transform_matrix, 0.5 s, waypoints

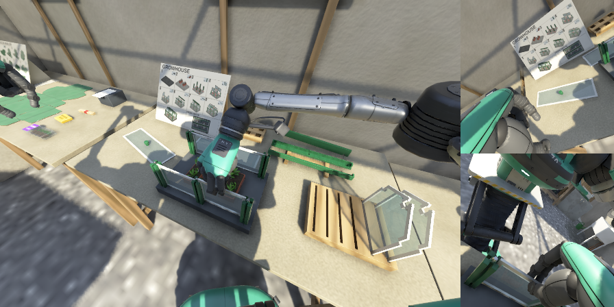R 367 -10 154, -5 10 -99, -83 54 10, 0, tips 16 40 124, 25 53 125, 7 54 125, -10 43 56, -22 42 51. L 520 440 318, 0 0 -100, -94 34 0, 19, tips 15 -23 124, 15 -70 125, 7 -44 74, -10 -40 66, -21 -39 59. Base. Head -6 37. Camera 143 -9 495, 71 -8 -70, -10 -100 1
right matrix: -0.548 -0.835 -0.051 0.367 -0.834 0.542 0.101 -0.010 -0.057 0.098 -0.994 0.154; gripper: 0.000; thumb: 0.016 0.040 0.124; index: 0.025 0.053 0.125; middle: 0.007 0.054 0.125; ring: -0.010 0.043 0.056; little: -0.022 0.042 0.051
left matrix: -0.345 -0.939 0.003 0.520 -0.939 0.345 -0.001 0.440 0.000 -0.003 -1.000 0.318; gripper: 0.019; thumb: 0.015 -0.023 0.124; index: 0.015 -0.070 0.125; middle: 0.007 -0.044 0.074; ring: -0.010 -0.040 0.066; little: -0.021 -0.039 0.059
base: 0.000 0.000 0.000
head: -0.099 0.641

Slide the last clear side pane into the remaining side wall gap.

right matrix: -0.549 -0.834 -0.049 0.368 -0.834 0.542 0.102 -0.009 -0.058 0.097 -0.994 0.141; thumb: 0.016 0.042 0.123; index: 0.024 0.052 0.125; ring: -0.011 0.043 0.056
left matrix: -0.345 -0.939 -0.001 0.520 -0.939 0.345 -0.001 0.441 0.001 0.000 -1.000 0.317; little: -0.020 -0.039 0.059
head: -0.097 0.641
